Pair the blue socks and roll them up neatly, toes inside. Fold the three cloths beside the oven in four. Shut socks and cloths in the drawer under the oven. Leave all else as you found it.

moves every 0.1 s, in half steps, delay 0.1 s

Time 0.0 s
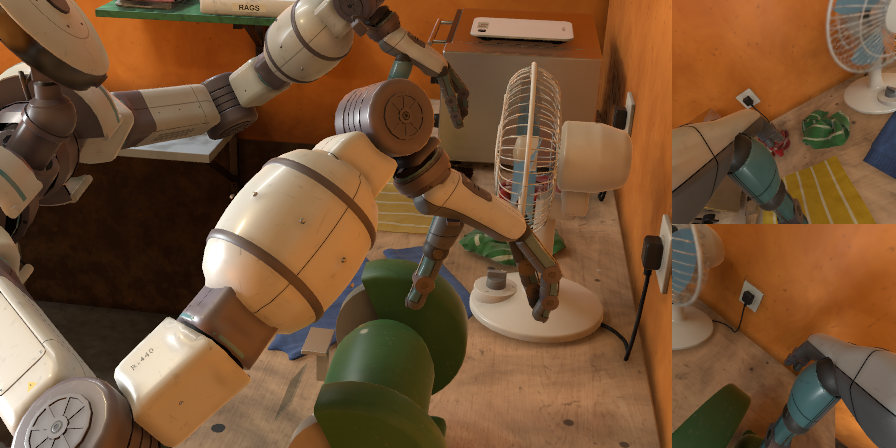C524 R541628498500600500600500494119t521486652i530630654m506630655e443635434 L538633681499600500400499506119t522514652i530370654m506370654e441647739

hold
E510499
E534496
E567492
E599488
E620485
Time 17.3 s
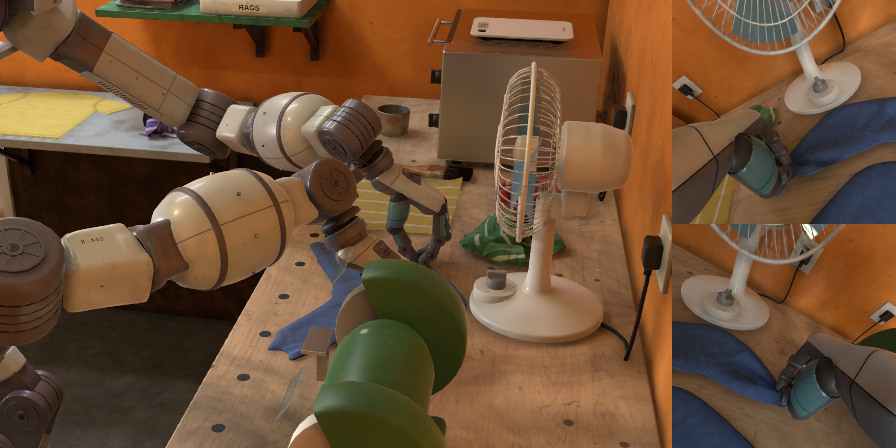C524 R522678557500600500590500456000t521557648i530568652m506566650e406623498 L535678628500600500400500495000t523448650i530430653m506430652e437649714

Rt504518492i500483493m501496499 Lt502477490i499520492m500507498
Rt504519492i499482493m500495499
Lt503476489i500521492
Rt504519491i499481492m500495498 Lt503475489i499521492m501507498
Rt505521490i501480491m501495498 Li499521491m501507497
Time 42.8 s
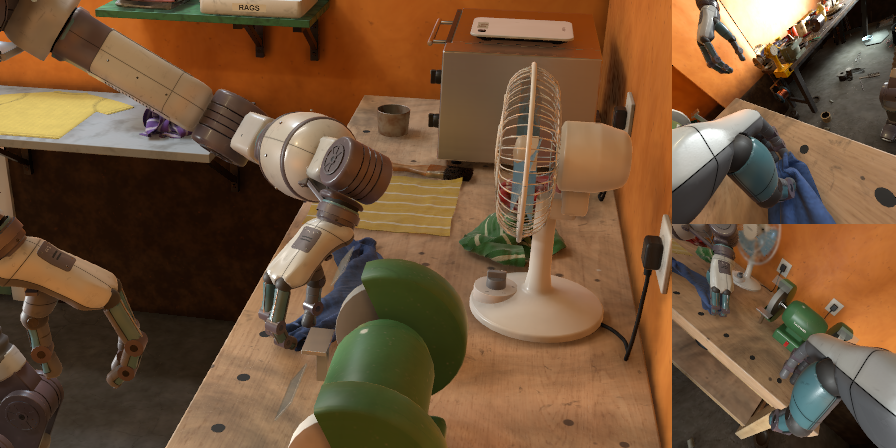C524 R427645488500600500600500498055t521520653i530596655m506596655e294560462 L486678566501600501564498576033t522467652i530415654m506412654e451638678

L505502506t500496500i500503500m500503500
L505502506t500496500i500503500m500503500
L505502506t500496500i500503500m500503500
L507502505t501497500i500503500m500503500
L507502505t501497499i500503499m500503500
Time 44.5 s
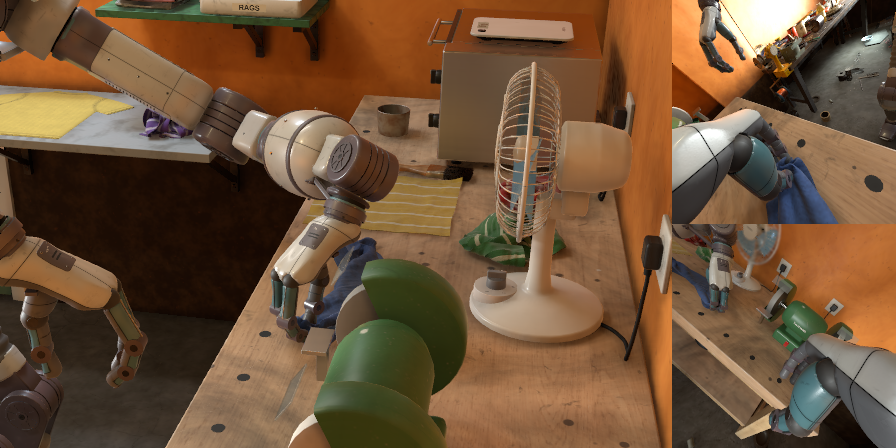C524 R427645487500600500600500498055t521520653i530596655m506596655e294560462 L488678569501600501564498577010t522455651i529426653m506424654e451638679

Lt500497500i500502500
Li500503500m500502500
Lt500497499i500503499
L500498500496500502500t500496499i500503499m500503499
L502494502491500507500
L504488504487500511500m500502500
L505486506485500513500
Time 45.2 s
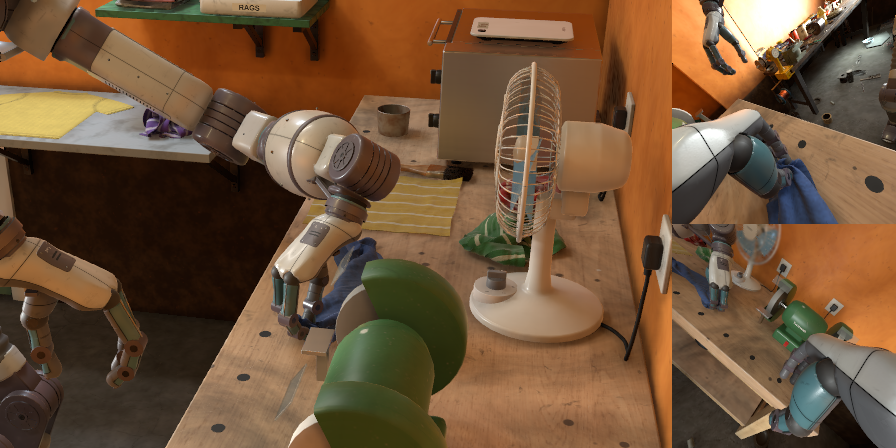C524 R427645487500600500600500498055t521520653i530596655m506596655e294560462 L488677569498600497564504576004t522452651i529429653m506427653e450639680

L507484507483500514500i500502500
L509484511481500516500t500497500
L511484513480500518500i500503499m500502499
L511488515480500518500e493510511
L511492515483500516500t500496499i500504499m500502500
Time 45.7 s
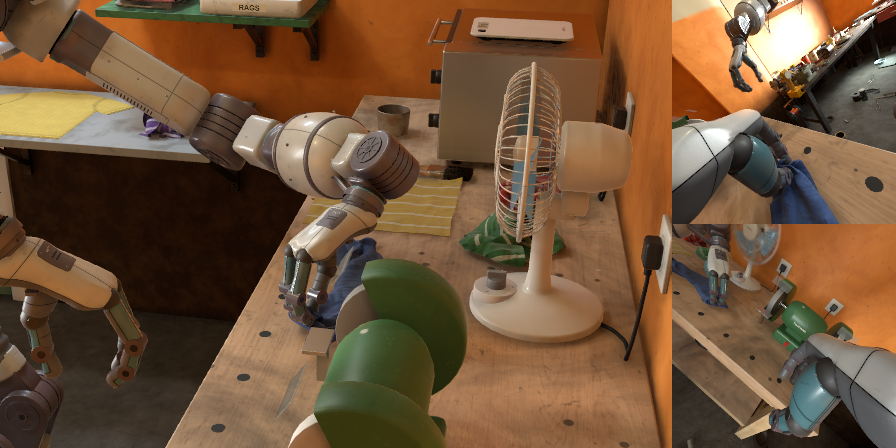C524 R427645487500600500600500498055t521520653i530596655m506596655e294560462 L490672571481596478562529573003t522452652i530429653m506428653e448642682

L511492513485500513500m500502500
L509494511487500511500
L507496507489500509500m500502499
L504498504
Li500504499
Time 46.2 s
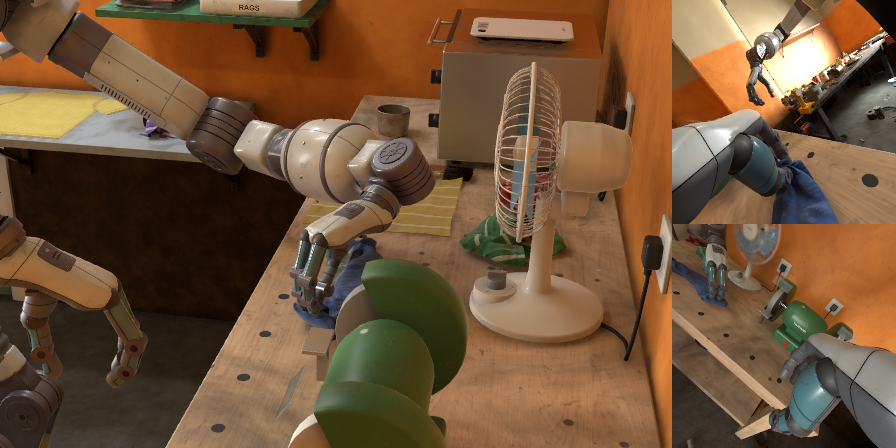C524 R427645487500600500600500498055t521520653i530596655m506596655e294560462 L492670573473591467558542569002t522451652i530430654m506429654e447644682

L500500500
Lt501495499
Lm500502500
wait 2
L504502504496500504500t500495498i500505499m500503499
L507504507491500507500
L509508511487500511500
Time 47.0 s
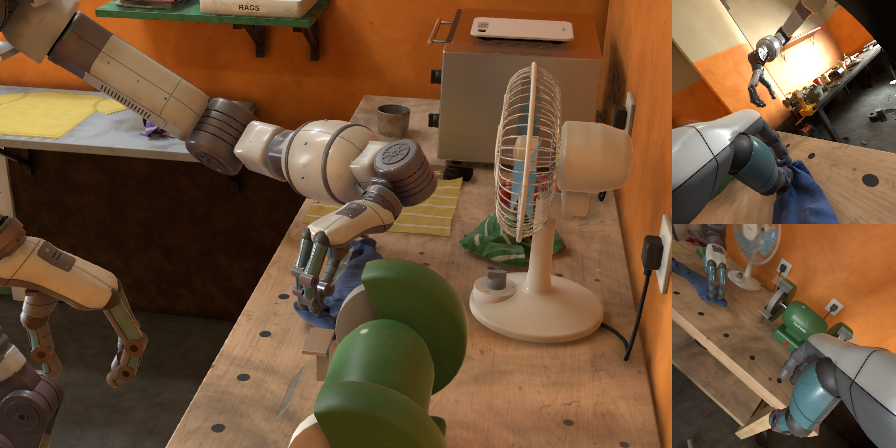C524 R427645487500600500600500498055t521520653i530596655m506596655e294560462 L492670574471589465557546568001t522452652i530431654m506430654e446645682

L509510513485500513500t501494498
L511512511483500514500
L511514511483500516500
L509516511483500516500
L509516511485500513500
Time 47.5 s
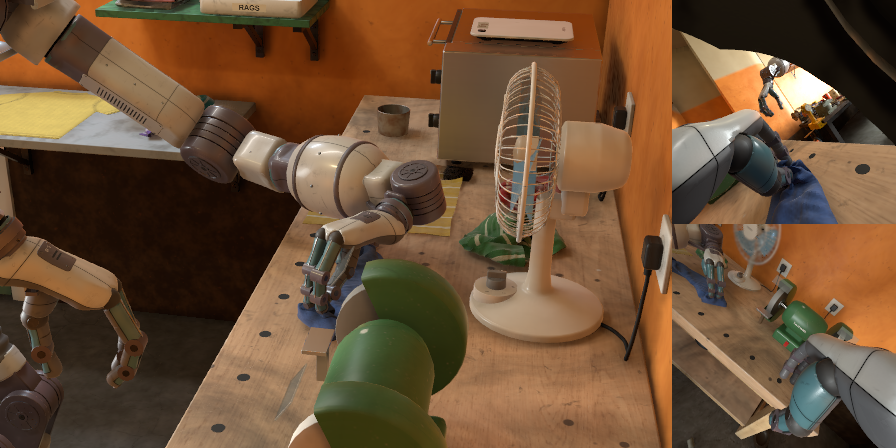C524 R427645487500600500600500498055t521520653i530596655m506596655e294560462 L495672576460579453550562560001t522451652i530431654m506430654e444648679

L507512507487500511500
L505508506491500507500
L502508502496500504500
hold
L500500500500500500500
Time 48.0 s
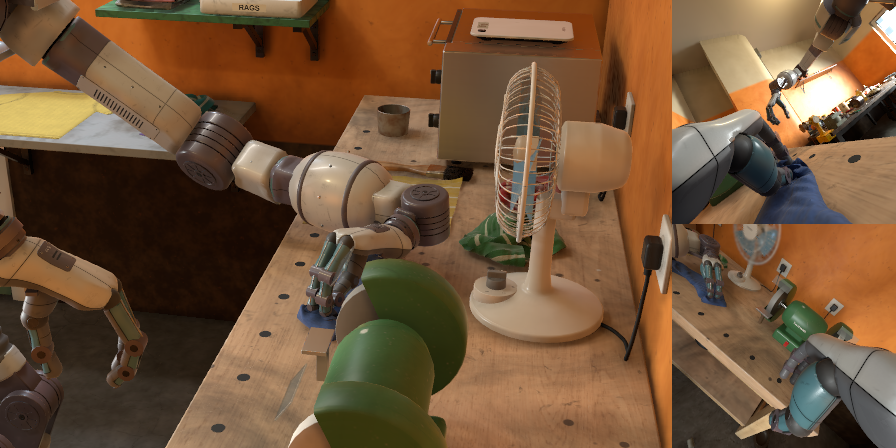C524 R427645487500600500600500498055t521520653i530596655m506596655e294560462 L496675578454571446545571554000t522451652i530430654m506430654e443649676

hold
L500500500502500498500
L500498500509500491500t500497500i500503499m500501500
L500494500517500484500t500502501i500499500m500499500
L500492502520500482500t500505501i500497500m500497500
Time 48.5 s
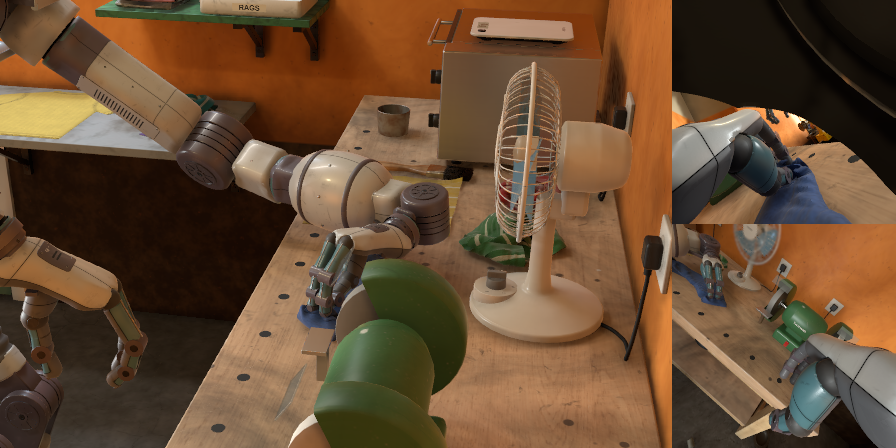C524 R427645487500600500600500498055t521520653i530596655m506596655e294560462 L496674578458575449548566557001t522452652i530430654m505430654e444648679

L500492500522500482500
L500494500522500482500t500505500i500497500m500497500e516478525
L500494500520500482500t500503500
L500494500515500487500t500503500i500497500m500497500
L500494500509500493500
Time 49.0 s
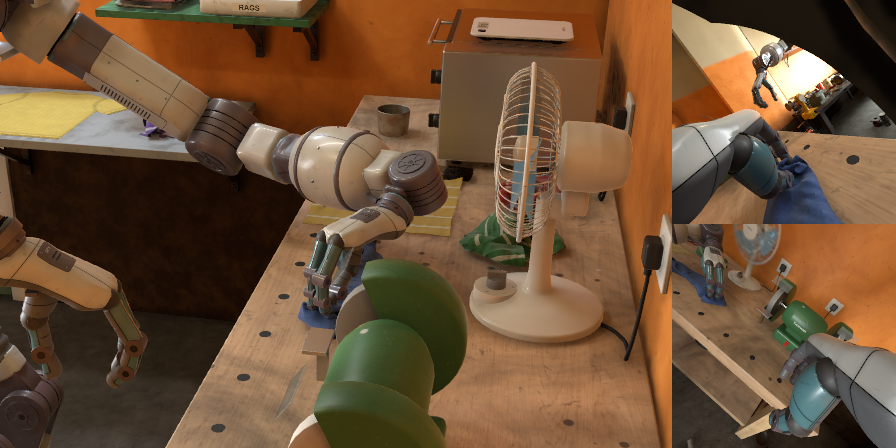C524 R427645487500600500600500498055t521520653i530596655m506596655e294560462 L496673579472590467558543569013t522458653i530425654m505425654e448644684

L500496498506500495500t500504500i500496500m500496500
L498494498506500495500t500502500i500498500m500498500
L498494498506500495500t500505500i500496500m500496500
L500494498506500495500t500502500i500498500m500498500
L500496498506500495500t500505500i500495500m500495500
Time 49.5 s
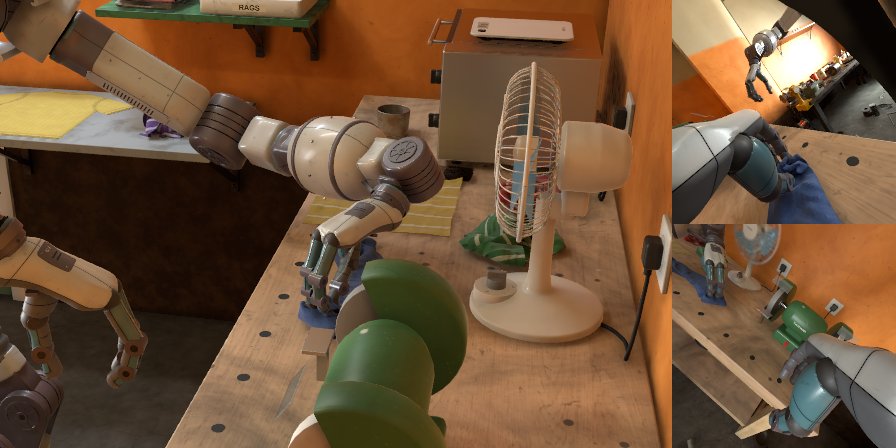C524 R427645487500600500600500498055t521520653i530596655m506596655e294560462 L496672578476593472560536571023t521463653i530420654m505420654e449642685

L498496498506500495500t500502500i500498500m500498500
L495494494509500491500t500505500i500496500m500496500
L493494493513500489500t500502500i500498500m500498500
L491494491515500487500t500505500i500495500m500495500
L491494491515500487500t500502500i500498500m500498500
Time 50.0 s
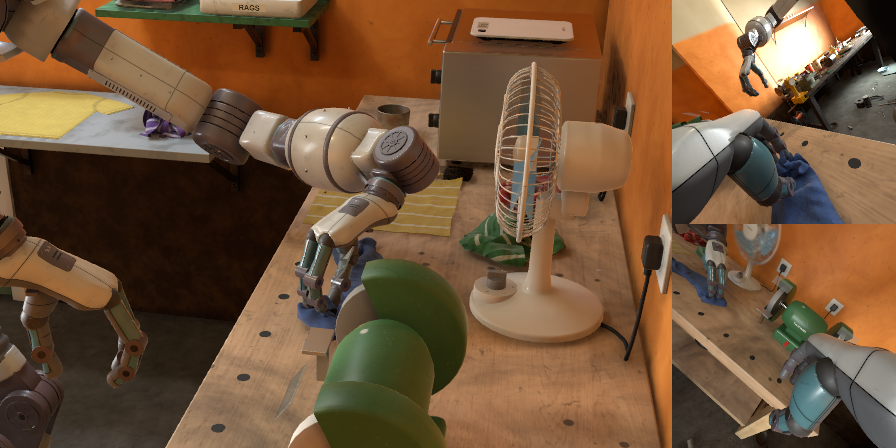C524 R427645487500600500600500498055t521520653i530596655m506596655e294560462 L495671578483597480562526574032t521468653i530416654m505416654e450639685

L491494491515500487500t500505500i500496500m500496500
L493494491515500489500t500502500i500498500m500499500
L493494491515500489500t500505500i500495500m500496500
L493494491515500487500t500507500i500494500m501494500
hold
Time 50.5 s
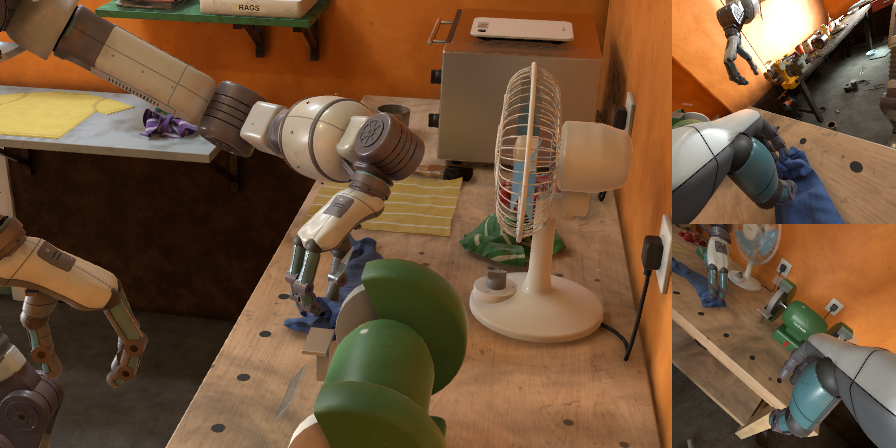C524 R427645487500600500600500498055t521520653i530596655m506596655e294560462 L494669576495600495564507576043t521474653i530410654m505411654e453635684

L498498498m500497500
L500500500500500500500
hold
hold
hold
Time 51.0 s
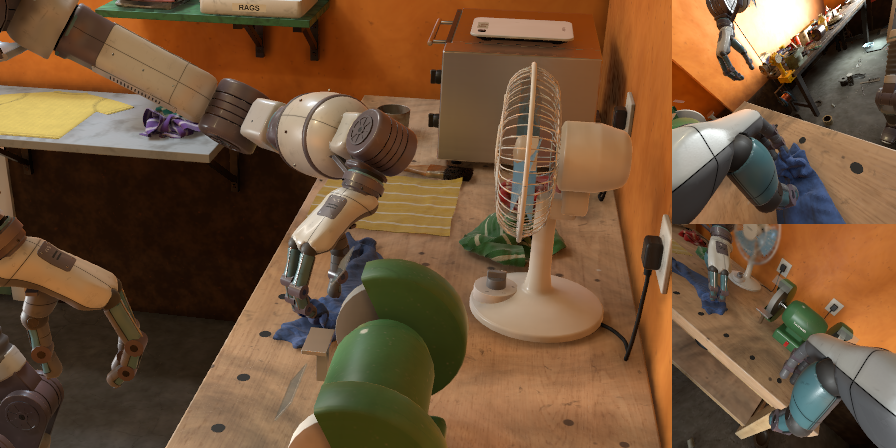C524 R427645487500600500600500498055t521520653i530596655m506596655e294560462 L494669575498600497564503577052t521478653i530406654m506406654e453635683

hold
L500500498
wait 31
Rt504501501i500504500m500501500
Rt532516499i501519499m500513502
Rt559544486i504554487m500541502
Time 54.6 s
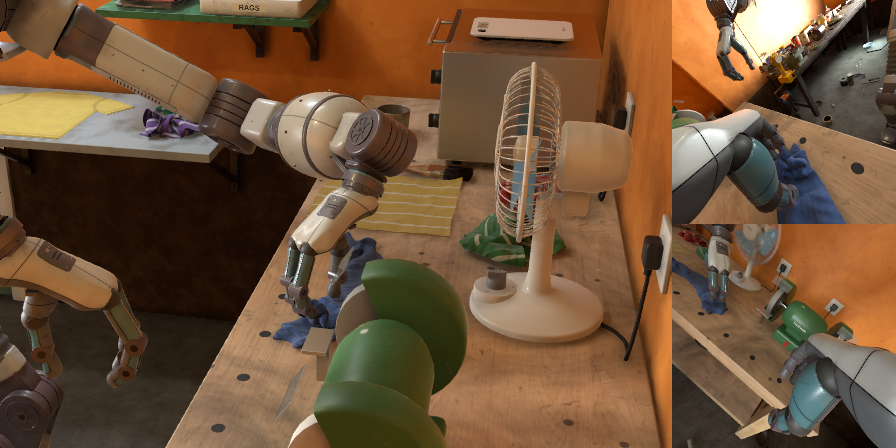C524 R427645487500600500600500498057t532524654i530603655m505600655e294560462 L494669575498600497564503577052t521478653i530406654m506406654e453635683

Rt560568464i506566474m500568489
Rt528579448i505550473m501568475
Rt490567451i503523482
Rt480539472i501510491
Rt492511492i501506494m500508492
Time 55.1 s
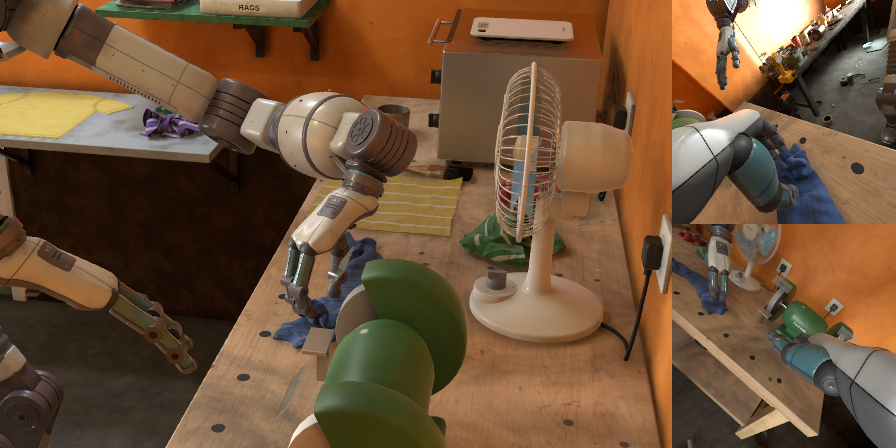C524 R427645487500600500600500498033t579624593i537673625m506682634e294560462 L494669575498600497564503577052t521478653i530406654m506406654e453634683

Rt497495508i502495505m500481513
Rt492486517i503483515m500411521
Rt480480520i503475519m501372478
Rt470479516i502473518m501402432
Rt477485507i500481511m501460437
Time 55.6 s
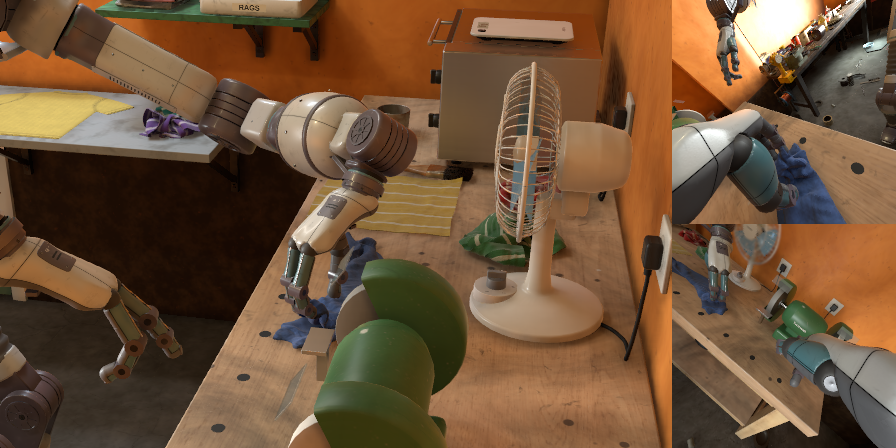C524 R427645487500600500600500498000t556605616i541649643m507554613e294560462 L494669575498600497564503577052t521478653i530406654m506406654e453635683

Rt487495501i500489506
Rt498497501i500494502m500500492
Rt500497501m500501494
R503502506m500501495 L500500498498500502500
R508502519498502500500t500498500 L497504490496500504500
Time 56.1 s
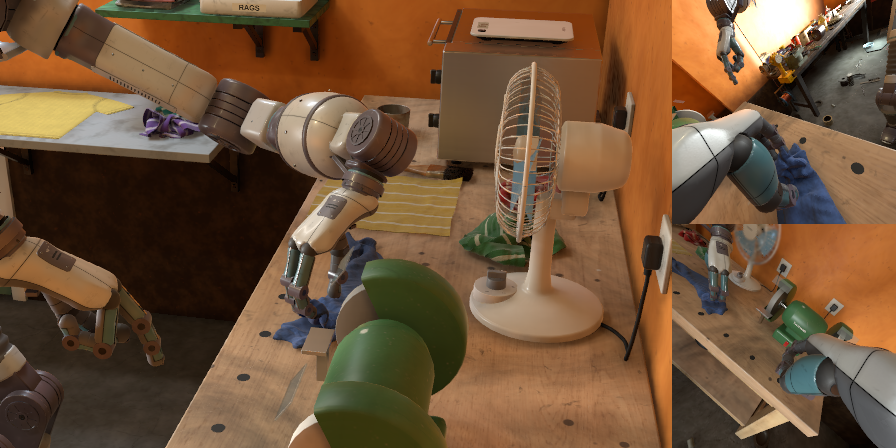C524 R428645488500600500600500498000t544597618i540636649m507550581e294560462 L493669575497600497564504577052t521478653i530406654m506406654e453635683

R513504535496502500500 L495508484494500505500t501499500
R518504543494502501500 L493508485493500507500
R521506550494502501500 L493508485491500507500
R521508558494502499500 L495508484493500507500
R522510564492504499500 L493510485i499501500
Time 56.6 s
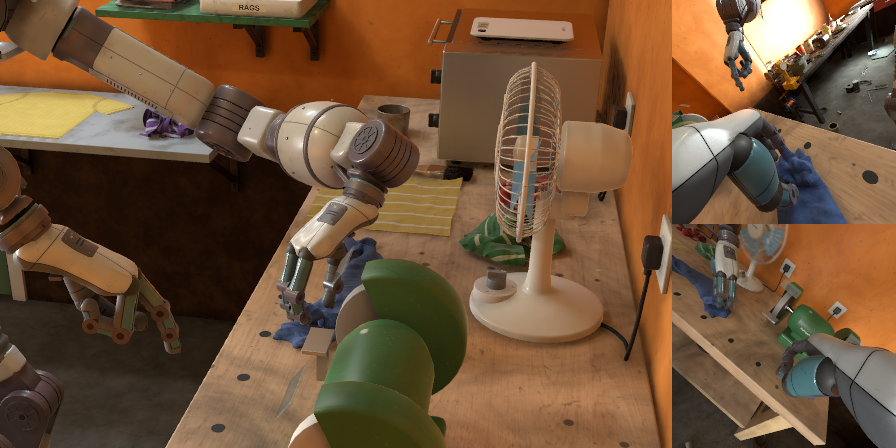C524 R432646500500600495600500496000t545596617i540636649m507550580e302567459 L491671570491599490564513576051t522477653i530406654m506406654e451638680

R522512568492504501500 L491508487502500498500
R523514574492504501500 L489510487505500493500t500499500
R521514580490504499500 L491510487509500491500t500496500i500502500m500501500
R522516584490504499500 L491508487509500491500t500500501i501500500m501500500
R522520586490504501500 L489508489509500491500t500497500i500502500m500501500
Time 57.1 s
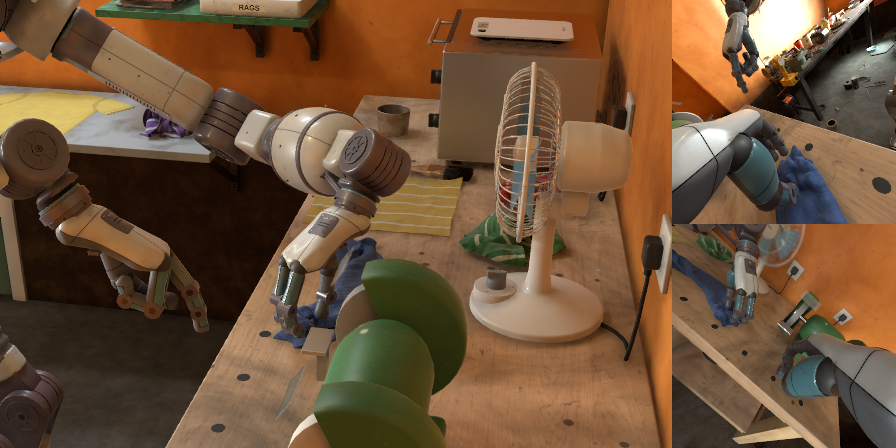C524 R438650520500599487600499492000t545596617i541636649m507550580e322583456 L489674567497600496564505576048t522475653i530408654m506407654e452637678

R522522590488504501500e615584510 L491512491509500493500t500501500i500499500
R522522592488504499500 L495514494508500495500
R522520592488504499500 L498514496506500495500i500499500
R518524591488504501500 L498516498505500493500
R516522589488504501500 L498512498
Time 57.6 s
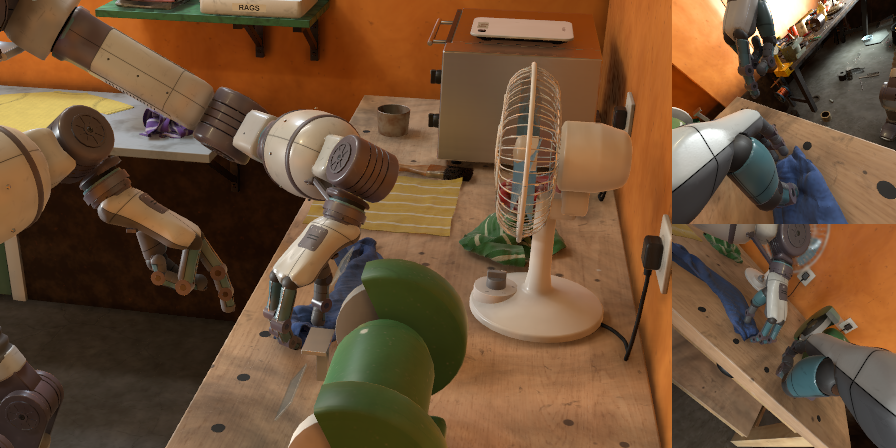C524 R444656544500597477599497487000t545596617i541636649m507550580e354607463 L488677565503600503564496576049t522476653i530407654m506407654e452637676

R516522587490504501500 L498506500502500498500
R515524583490504501500
R517522579490504499500e606540561 L500506500
R515520573490504499500e605508555 Le504496504
R512518567492502501500e601488551 Lm500499501
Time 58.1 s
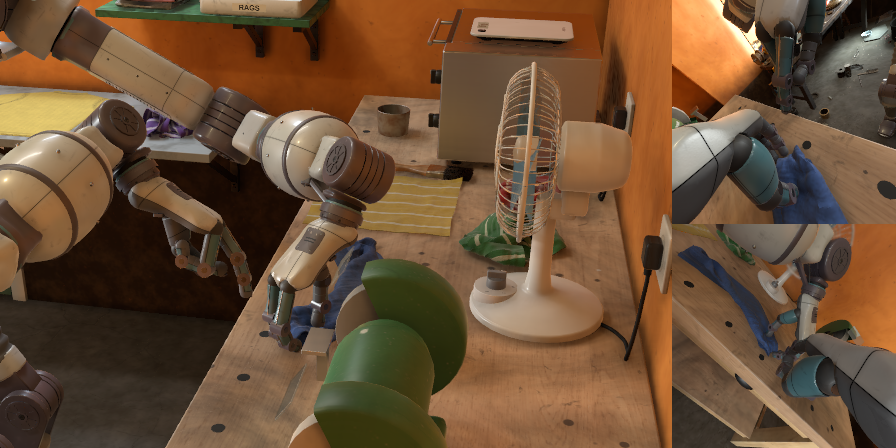C524 R448662566499595468599496483000t545596617i541636649m507550580e384620479 L488678565503600504564495576048t522477653i530408654m506408654e452636676

R510518561492502501500e593480550 Lt499500500
R509516553494502501500e581480549
R508514547494502501500e568480546
R508512539496502500500e558480541 Li500499501
R507508530498502500500e545480530
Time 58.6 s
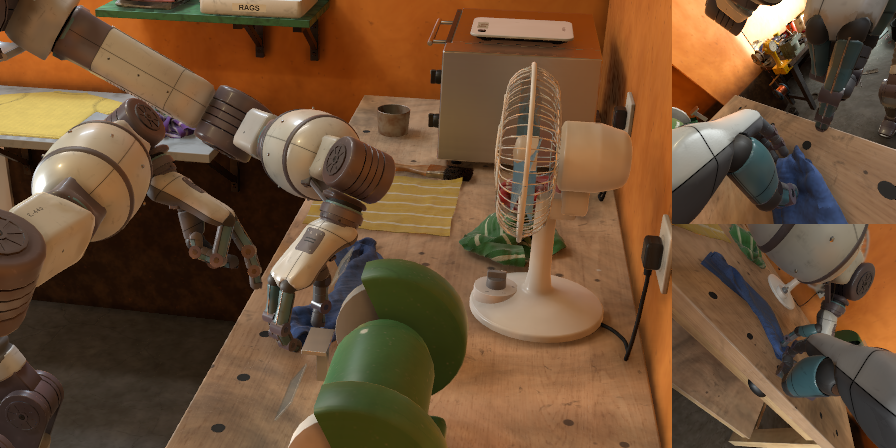C524 R450666580498593463598494482000t545596617i541636649m507550580e405615492 L488677565503600504564495576048t521477653i530408654m506408654e452636676

hold
R500500502 Lm501498501
Li501498500
hold
Lt500500501
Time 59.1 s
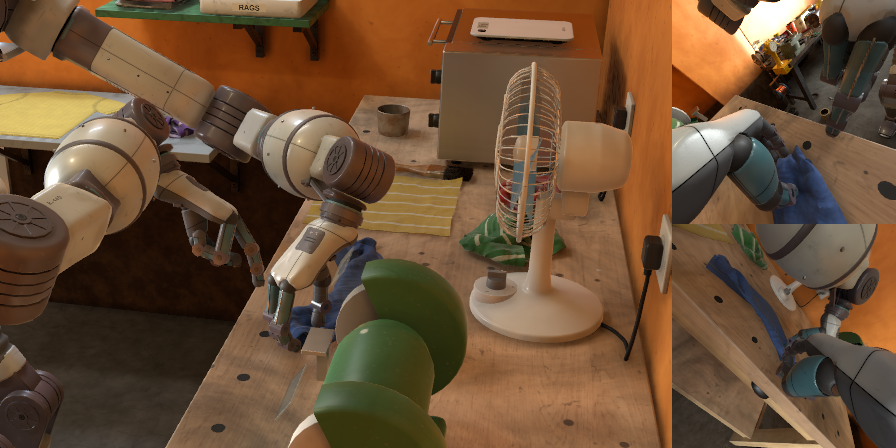C524 R450666582498593462598495481000t545596617i541636649m507550580e407614494 L488677565503600503564495576049t521477654i530408655m506408655e453636676

hold
R502500500 Lt501500500m499498500
R504500498
Li500498500
Lm500498501
hold
Lt500498500i499500500m500500501
L502506502t500499500
L505504506t500495500i500503500m500501500
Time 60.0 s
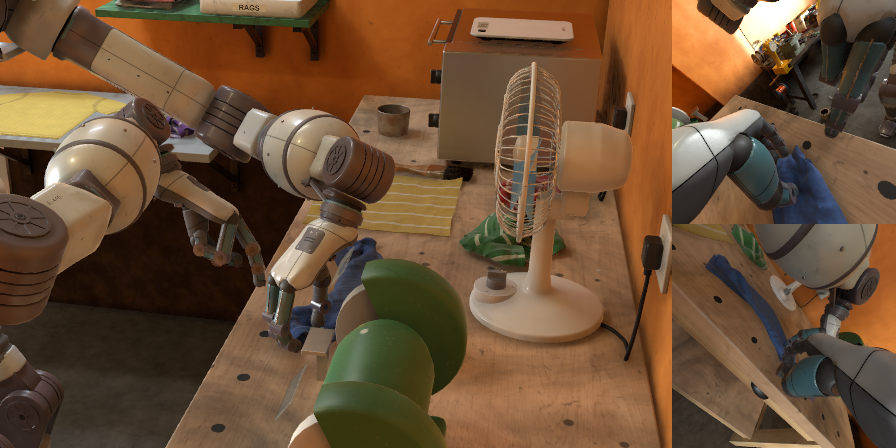C524 R451666582498593462598495481000t545596617i541636649m507550580e407614493 L488677565503600503564495576048t521476653i529407654m506407654e453636676

L505504508t500492499i500505500m500503500
L505504508500500502500
L505504506t501492498i500506499m500504499
L507504505t501493499i500505499m500504499
L507504505i500504499
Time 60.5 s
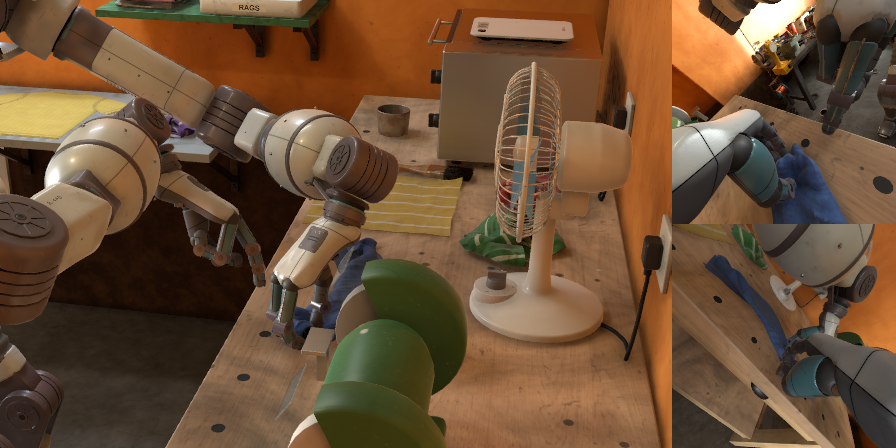C524 R451666582498593462598495481000t545596617i541636649m507550580e407614493 L489678567503600503564496576033t522466652i530415654m506412653e453636677

L505502506t500496500m500502500
L505502506498500500500t500496500i500502500m500502500
L505502508i500503500m500502500
L505502508498500502500t500497499i500503500m500503500
L505502506t500498500i500503500m500503500
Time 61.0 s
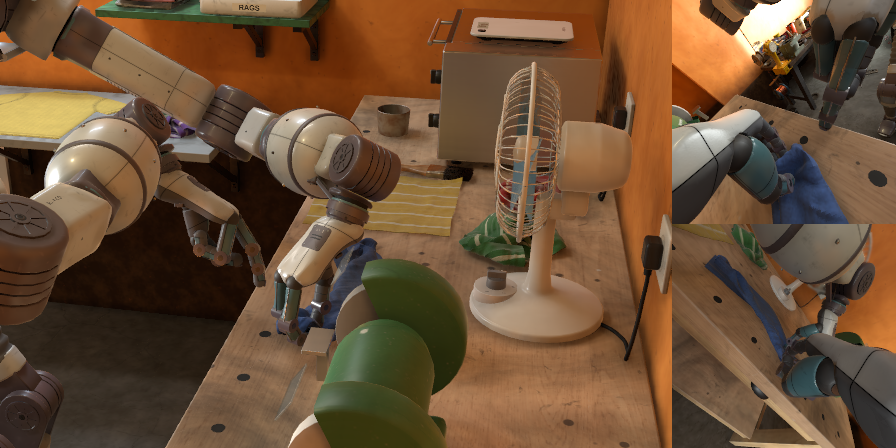C524 R451666582498593462598495481000t545596617i541636649m507550580e407614493 L490678568502600502564497576023t522460651i530419653m506416653e453636678

L504502504t500498500m500503500
L505502506i500502500
L505502506t500499500i500502500m500502500
L504502504498500502500t500499500i500503500m500502500
L502502502t500499500m500502500
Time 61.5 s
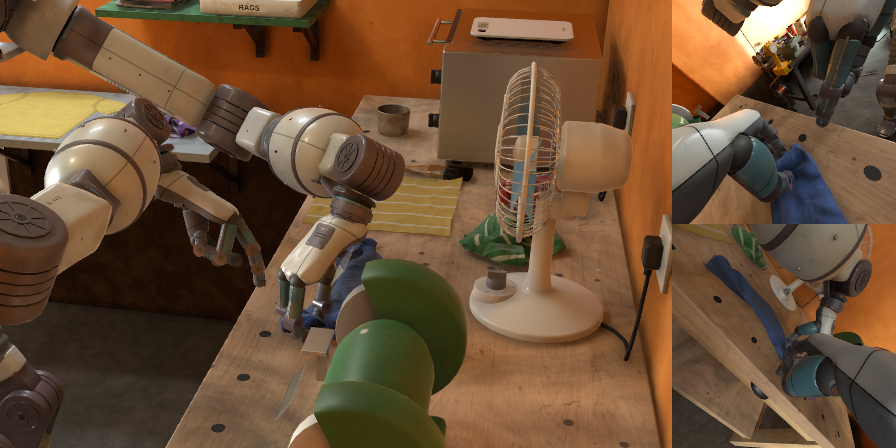C524 R451666582498593462598495481000t545596617i541636649m507550580e407614493 L491678569501600502565498576016t522457651i529422654m506419653e453636678

Lt500499500i500502500m500502500
Lt500499500i500502499m500502500
hold
Lt500498500i500502500m500502500
Lm500501500
Lm500501500
Lt500498500i500502500m500501500
L500502500t500498500m500502500
hold
Lt500497500i500502500m500502500
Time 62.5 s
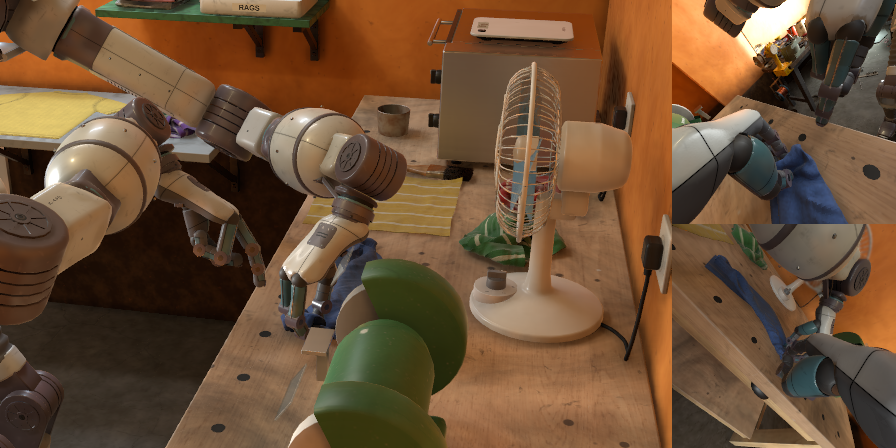C524 R451666582498593462598495481000t545596617i541636649m507550580e407614493 L491678570501600502564498576008t522454651i529427654m506425653e453636679

Li500503499
L502498500496500502500t500497499m500502500
L502494500493500507500t500496499i500503499m500502500
L502488502489500509500
L502484504487500511500
L507482507485498513500m500501500
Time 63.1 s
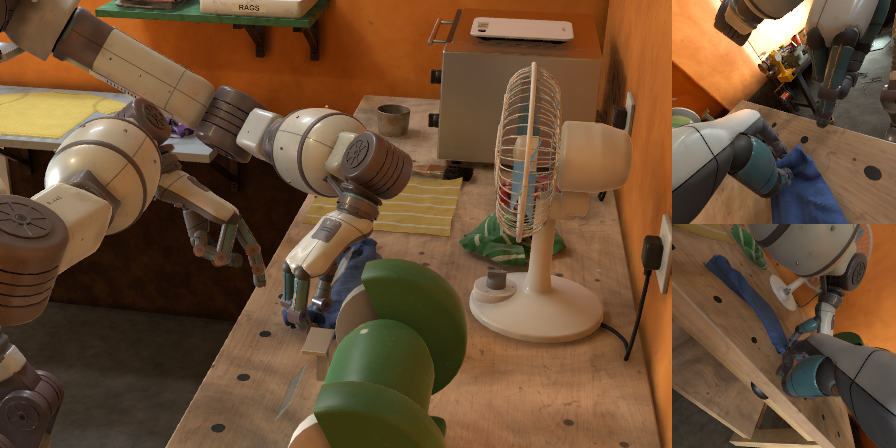C524 R451666582498593462598495481000t545596617i541636649m507550580e407614493 L491675570495600494564508576005t522452651i530428653m506427654e452638680

L509480509483500514500i500503499
L509480511481500516500
L509482513481500516500
L511486513485500513500
L511488513487500511500
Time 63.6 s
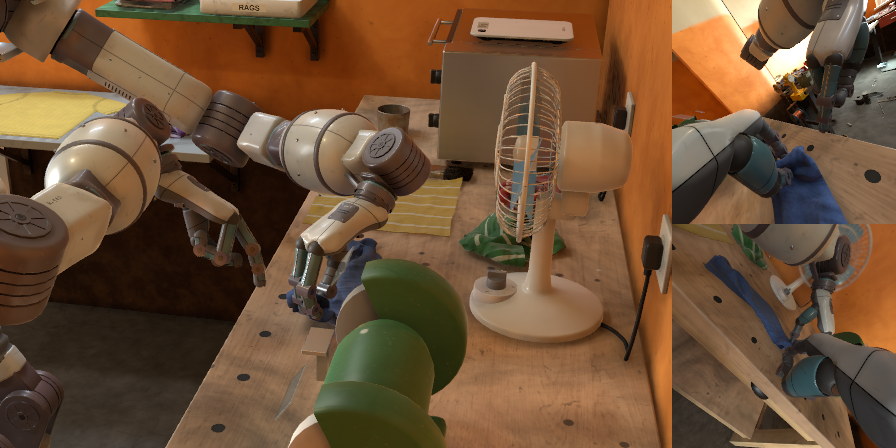C524 R451666582498593462598495481000t545596617i541636649m507550580e407614493 L493670572482596478562529573004t522452651i530428653m506427654e450640682

L509490509489500511500
L507494509491500509500
L505496506494500505500
L502500502
hold
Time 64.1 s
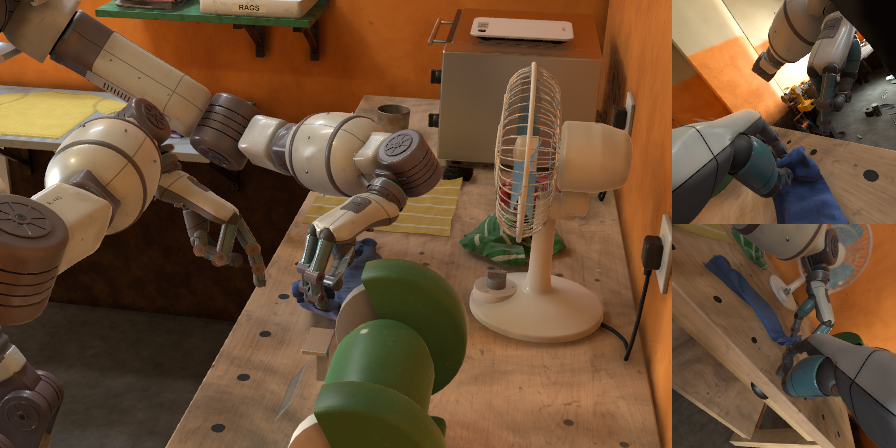C524 R451666582498593462598495481000t545596617i541636649m507550580e407614493 L495668574476593471559538571004t522452651i530428653m506427654e449642682

hold
R504502500e504490502 L502500504496500502500
R510502501e510480501 L507502509492500505500t501497499
R516502501e512476501 L511504513491500509500
R520504500e512476501 L513506515489500511500
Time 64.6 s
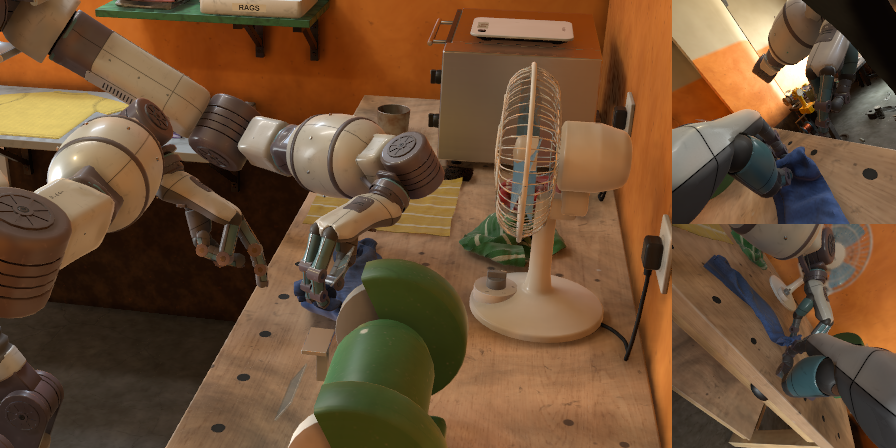C524 R453667582498593462598495481000t545596617i541636649m507550580e409611494 L496668575472590467558543569004t522452651i530428653m506427654e448642682

R522504498e512474501 L516508517487500511500
R522502498e510476503 L516510517487500511500
R524504498e510476503 L514514517485500513500
R524504498e510474503 L513516515485500513500
R522504498e510476501 L509520513487500511500
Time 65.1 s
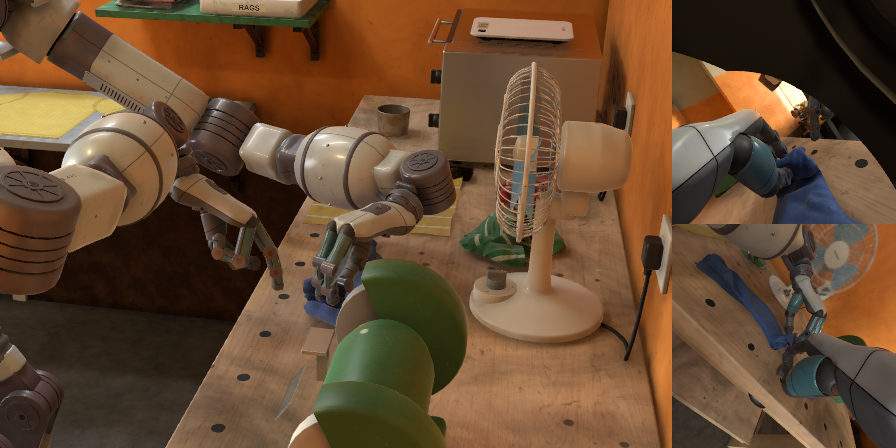C524 R459668581498593462598495481000t545596617i541636649m507550580e412604494 L499671579462581455552559562004t522451651i530428653m506427654e447644680

R520502498e510476503 L509516511489500509500
R516502499e510478503 L505516508491500509500
R512500499e508478501 L504510504493500507500
Re506486503 L502508502
R502500500
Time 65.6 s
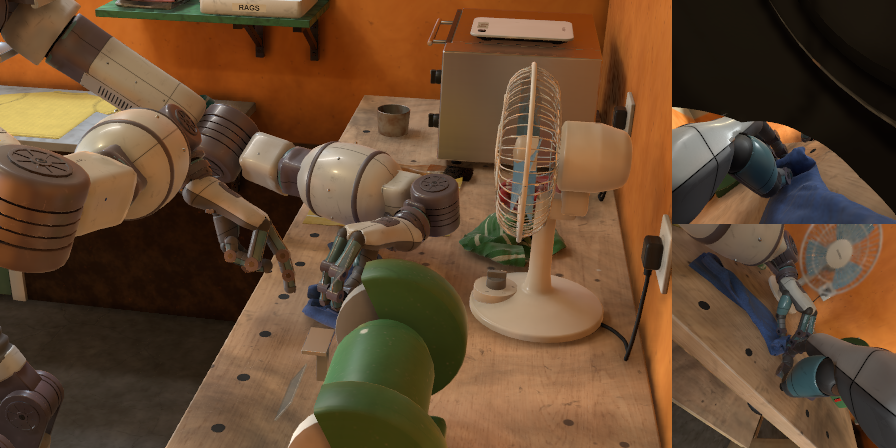C524 R463668581498593462598495481000t545596617i541636649m507550580e415598495 L501674581457574449548567557004t522451651i530428653m506427654e446645677

R500502500
hold
hold
hold
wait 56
R506498501e507490505
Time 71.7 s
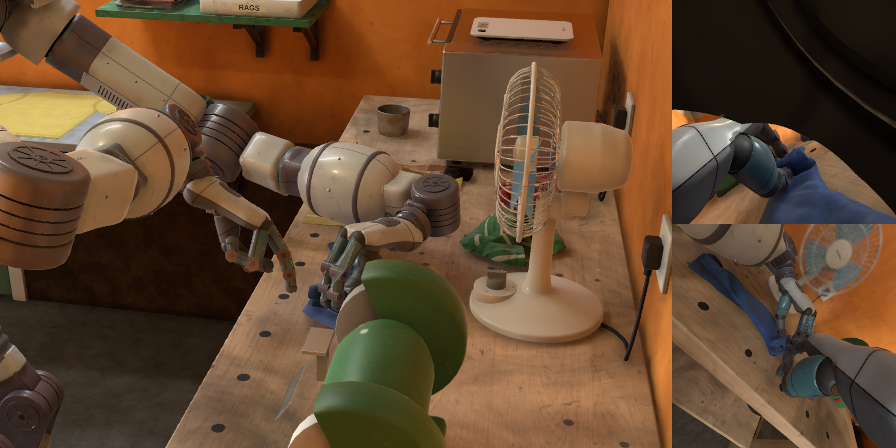C524 R463668581498593462598495481000t545596617i541636649m507550580e415598495 L501674581457575449548567557004t522451651i530428653m506427654e446645677

R512496505e513480509
R519496506e515474511
R523498506e517470515
R527502506e520466516
R527508506e522464520
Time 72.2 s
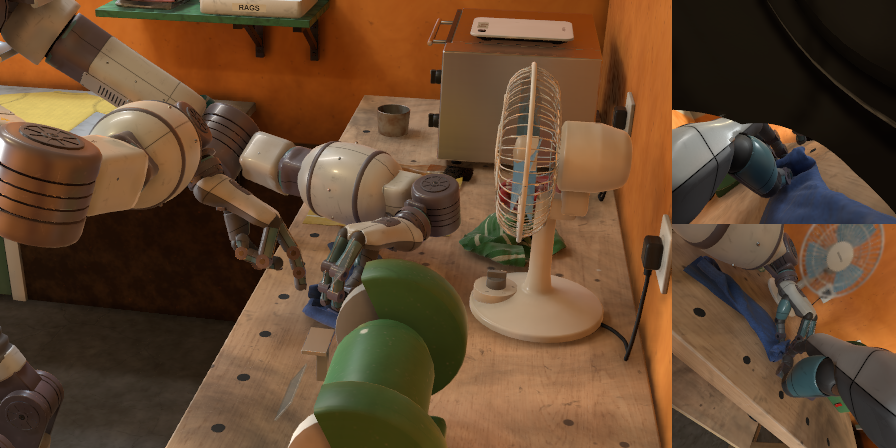C524 R468668582498593462598495481000t545596617i541636649m507550580e419591498 L501674581457575449548567557004t522451651i530428653m506427654e446645677

R522518504500500500500
R514524503
R508526501
R506524499
R502522500
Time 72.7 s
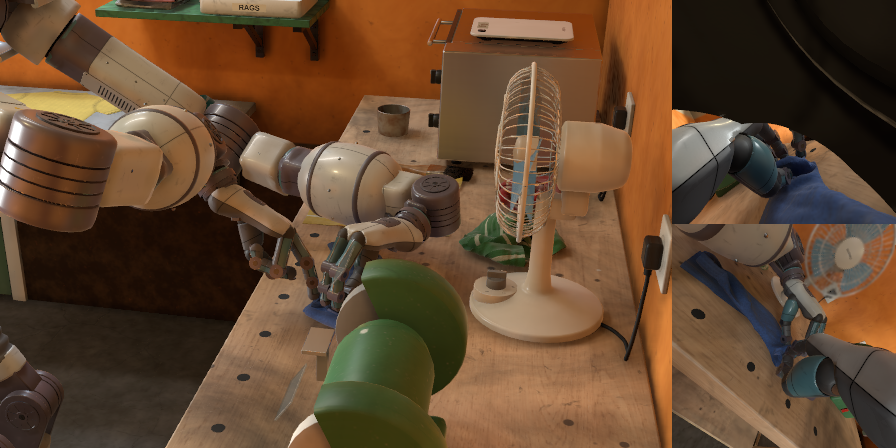C524 R472674583498592462598495481000t545596617i541636649m507550580e421591501 L501674581457575449548567557004t522451651i530428653m506427654e446645677

R500516500
R500508500i499500501
hold
Ri500499501
hold
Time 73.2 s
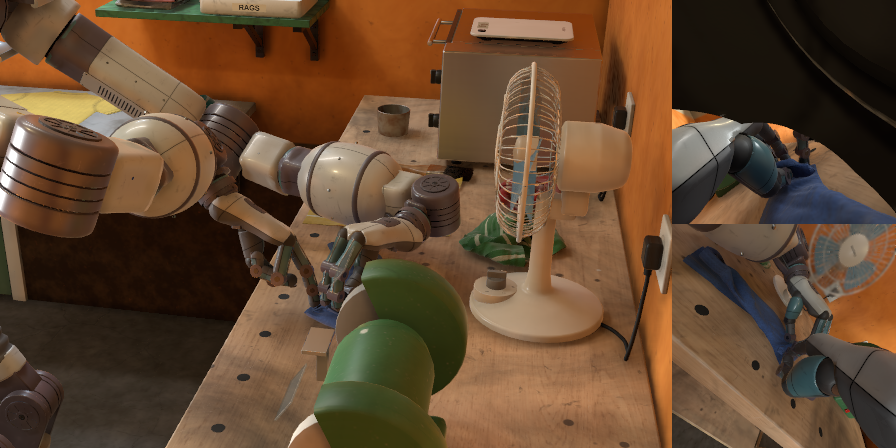C524 R472676583498593462598494481000t545596617i540637650m507550580e421592501 L501674581457575449548567557004t522452651i530428653m506427654e446645677

Ri500499500
R500502500i500498500 L500496500509500491500t500499500i500502500
L502492502519500484500t500505501i500498501m500498500
L502486502522500482500t500508502i500496501m500497501
L500490502520500482500t500507502
Ri501500500 L500492502515500487500t500506501i500496501m500496501
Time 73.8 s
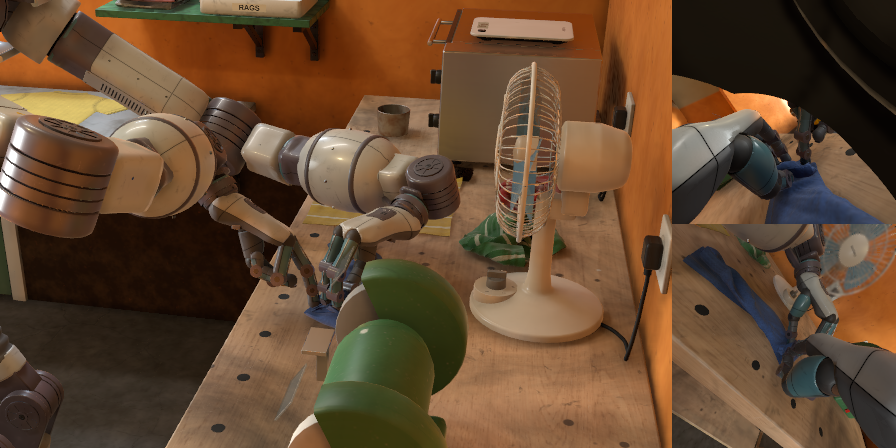C524 R472676583498593462598494481000t545596617i540635650m507550580e421592501 L501673582467586461555551566014t521458653i530425654m506424654e448643681

L500494500509500493500t500503500i500498500m500499500
L500496498506500495500t500505500i500496500m500496500
L500496498504500496500t500501500i500499500m500499500
L498496498504500496500t500503500i500497500m500496500
L498496498506500495500t500501500i500499500m500499500e505492508
